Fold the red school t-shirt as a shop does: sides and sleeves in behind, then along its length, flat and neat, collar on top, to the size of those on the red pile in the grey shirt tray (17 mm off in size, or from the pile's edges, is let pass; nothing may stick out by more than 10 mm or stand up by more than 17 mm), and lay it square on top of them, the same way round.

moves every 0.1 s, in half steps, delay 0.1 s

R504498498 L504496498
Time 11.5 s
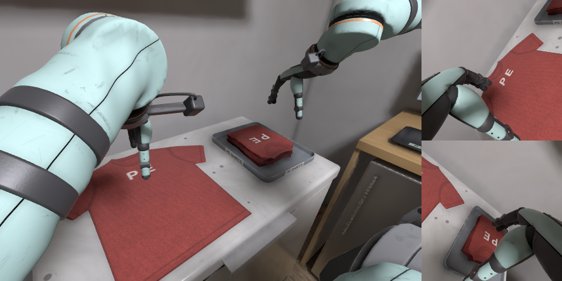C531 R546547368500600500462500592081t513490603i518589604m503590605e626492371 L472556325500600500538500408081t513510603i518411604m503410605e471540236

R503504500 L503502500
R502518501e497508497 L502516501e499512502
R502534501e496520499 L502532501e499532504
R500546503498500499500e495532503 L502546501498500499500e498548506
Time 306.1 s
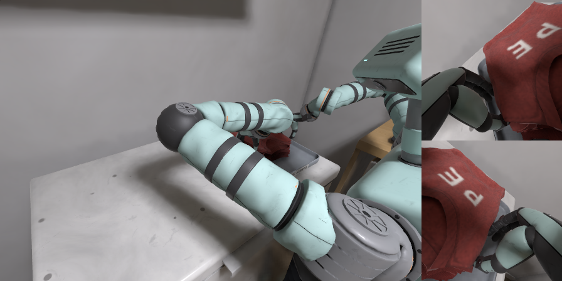C531 R577600428489599494450500587038t513514605i518564606m503565605e665546433 L536600402509599508565500424034t513484605i518437605m503437606e488546335

R492496494 L506498502500496500500
R495496493 L504498501
hold
hold
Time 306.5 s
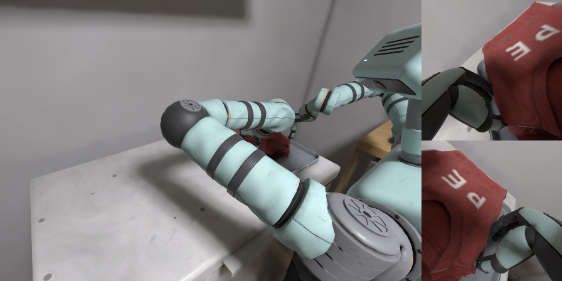C531 R576600428489599494451500587038t513514605i518564606m503565605e663546434 L537600403509599508567500426034t513484605i518437605m503437606e490546337

R504498501i500501500 L497496495502502501500
R509496505 L492496491502504501500
R513494506500498500500 L489494488500506500500
R515492507 L488492487500508500500
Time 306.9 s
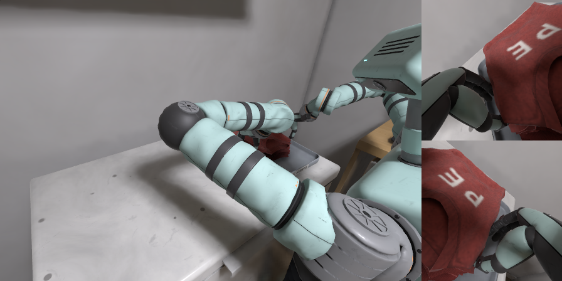C531 R577600429489599494451500587038t513514605i518565606m503565605e664546433 L536600402509599508566501424034t513484605i518437605m503437606e489546336

R516490509 L485490487500508500500
R516488509500498500500 L485488487500508500500
R512480508 L488482490
R509472505 L492472491500504500500
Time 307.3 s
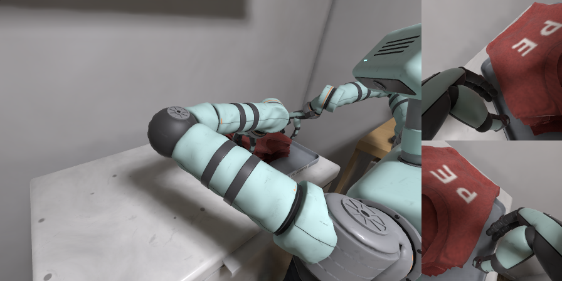C531 R581598431489599494449500586038t513514605i518565606m503565605e670546431 L533598400509599508561500421034t513484605i518437605m503437606e486547331

R507462501 L495462493
R504454498 L498456496
R501452498 L500452497
R500454497 L500454497
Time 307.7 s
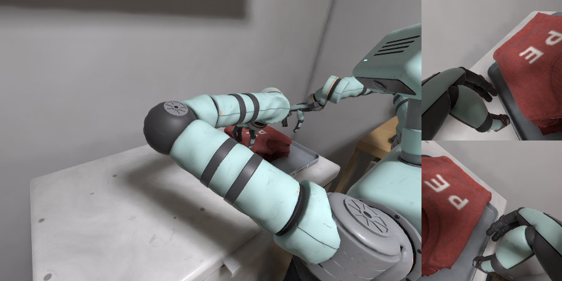C531 R582590432489599494449500586038t513514605i518565606m503565605e672544429 L532590399509599508560500420034t513484605i518437605m503437606e485543328

R500460497 L500460497
R500470497 L503470497
L501482498
R500494497
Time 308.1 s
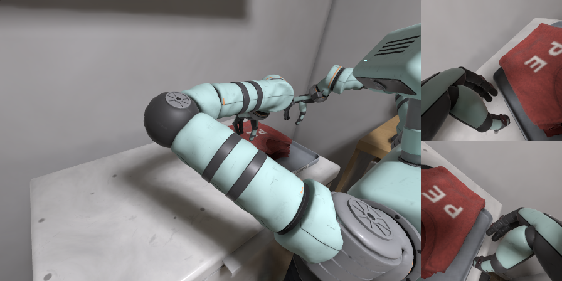C531 R582583432489599494449500586038t513514605i518565606m503565605e673541428 L532583399509599507560500420034t513484605i518437605m503437606e486538326

R500496497
L500498497
Rt500497500i500502500m500502500 Lt500503500i500498500m500497500
R501494496500498500500t500492500i500508500m500508500 L503494497501502498500t500508500i500492500m500492500
R501490496498496499500t500486500i500513500m500513500 L505490497500502497500t500514500i500487500m500487500
R500486494497496497500t500483500i500517500m500517500 L507488495497502497500t500517500i500483500m500484500
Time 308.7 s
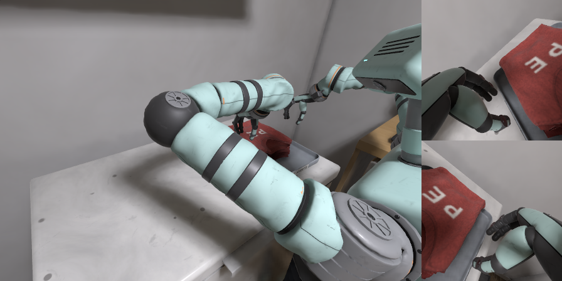C531 R582583431489599494449500586043t513512605i518567606m503567605e673541428 L532583399510599508559500420039t513486605i518435605m503435606e486538326

R499482492496496499500t500482499i500516499m500518500 L510484495495504496500t500518499i500482499m500482499
R498480490494494498500i500511498 L511480493497504495500t500515498i500486498m500485499
R499478489494494498500 L512478495497504495500i500492499
R498478487494494498500 L512476495495506493500
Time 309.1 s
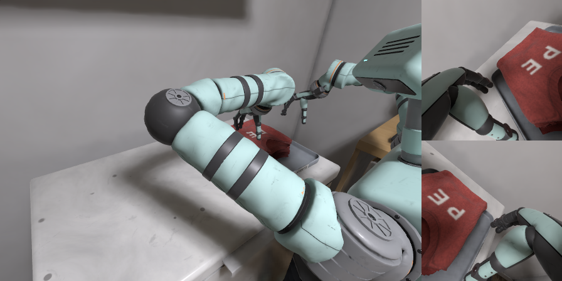C531 R582580430491599490446504584081t513491604i518588605m503587606e672540428 L534580398513599505558496418080t513506604i518414605m503414605e487537326

R498476490493492496500 L512476495495506493500
R498476490493492496500 L512478495495506496500
R499478489494494498500t500499500i500504499 L512478495495504496500
R499478489494494498500 L512478495495504493500
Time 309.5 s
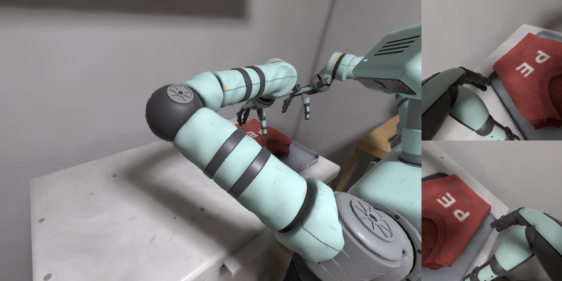C531 R581575428495599484441510580081t513490603i518585605m503589606e671539428 L537575398517599501554491416081t512511603i518411604m503410605e488535326

R499476489493492496500 L514478493495506493500
R499478489493492496500 L512476495497506495500
R499478489494494498500 L512476495497504495500
R499476489494494498500 L512478495495504493500
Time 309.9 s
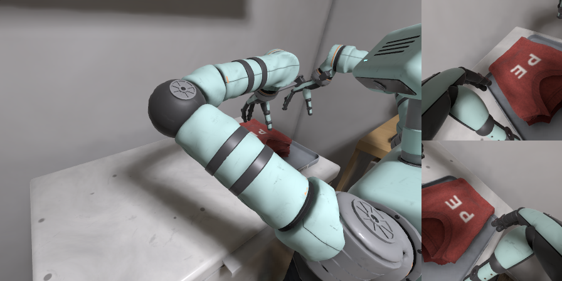C531 R581571426498598478437516576081t513489603i518588604m503589606e670537428 L540570397522597496550485414081t512511603i518411604m503410605e489532326

R498476490494492498500 L512478495495504493500
R498480490494492498500 L512480495495504496500
R498482490494494498500 L510482495495504496500
R499486492 L508486497498504496500
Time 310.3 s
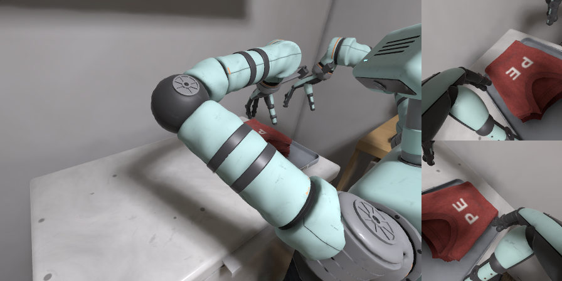C531 R581567424501597474434520572081t513489603i518588604m503589606e669536428 L543567396525596492547481414081t512511603i518411604m503410605e490531327

R500490494497498500500 L505490497500502497500
hold
hold
L500496497
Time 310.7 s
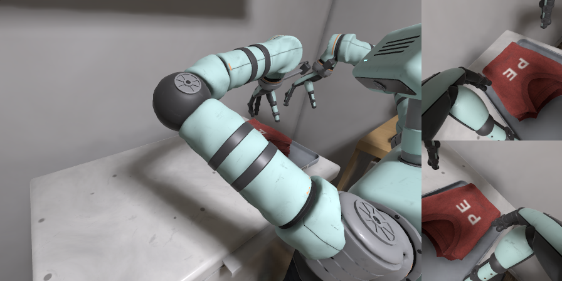C531 R581565423502596472432522570081t513489603i518588604m503589606e668536428 L544565396527596491545479413081t512511603i518411604m503410605e490531327

hold
R501496496
B498500500
R500496497 B489500500
B474500500
B460500500
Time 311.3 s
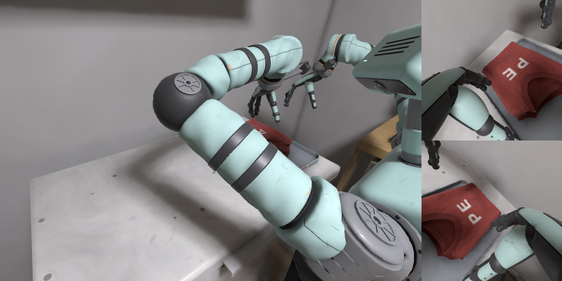C531 R581565423502596472432522570081t513489603i518588604m503589606e669536426 L544566395528596490545478413081t512511603i518411604m503410605e492530325

B450500500
B446500499
B447500499
B455500500
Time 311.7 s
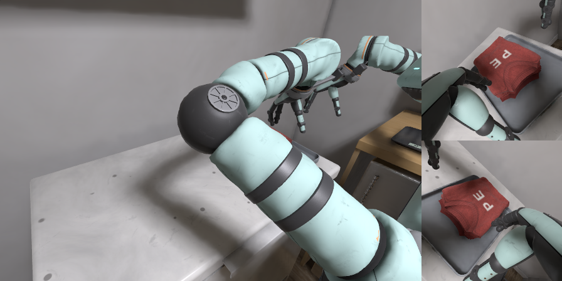C531 R597564402501596473432521571081t513489603i518588604m503589606e685536405 L560564375527596491545479413081t512511603i518411604m503410605e507530305

B468500500
B483500500
hold
hold
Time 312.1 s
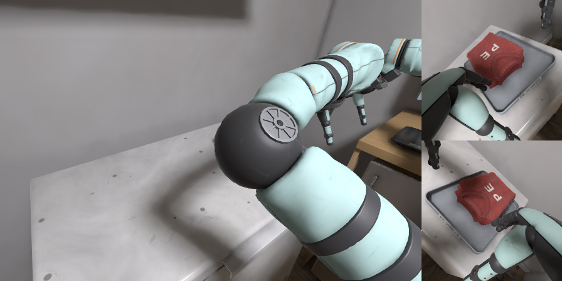C531 R604565393502596472432521570081t513489603i518588604m503589606e690536398 L567565366527596491545479413081t512511603i518411604m503410605e513531298

hold
hold
hold
hold
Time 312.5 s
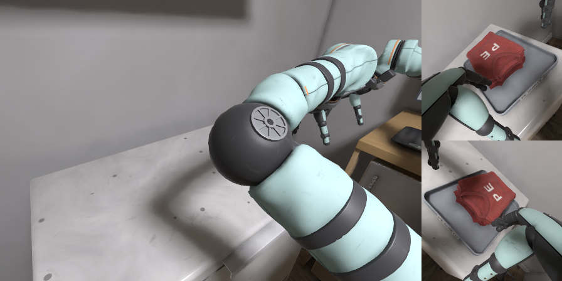C531 R603565394502596472433522570081t513489603i518588604m503589606e691536398 L566565367527596490545479413081t512511603i518411604m503410605e513531297

hold
hold
hold
hold
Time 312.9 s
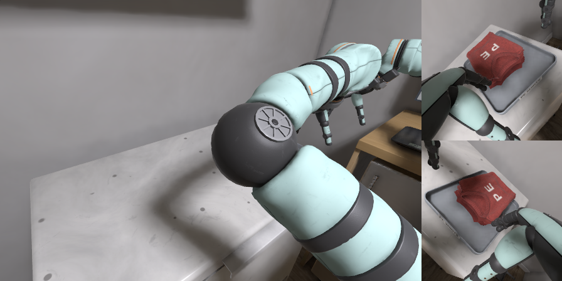C531 R603565394502596472432522570081t513489603i518588604m503589606e691536398 L566565367527596490545479413081t512511603i518411604m503410605e513531297

hold
hold
hold
hold
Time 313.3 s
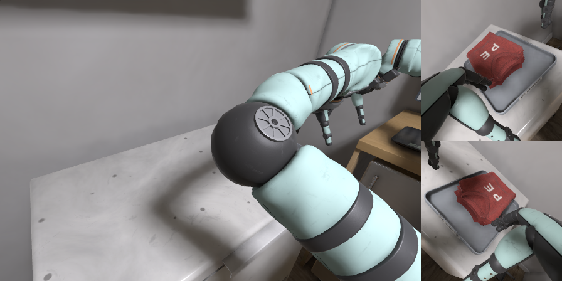C531 R603565394502596472432522570081t513489603i518588604m503589606e691536398 L566565366527596491545479413081t512511603i518411604m503410605e513530297

hold
hold
hold
hold
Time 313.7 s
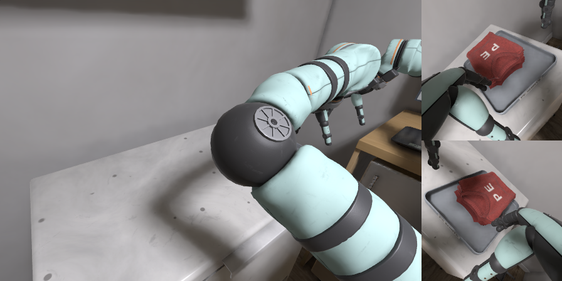C531 R603565394502596472432522570081t513489603i518588604m503589606e691536398 L566565366527596491545479413081t512511603i518411604m503410605e513531297

hold
hold
hold
hold
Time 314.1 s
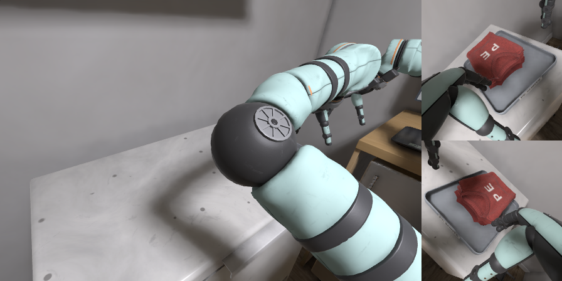C531 R603565394502596472432522570081t513489603i518588604m503589606e691536398 L566565366527596491545479413081t512511603i518411604m503410605e513531297

done
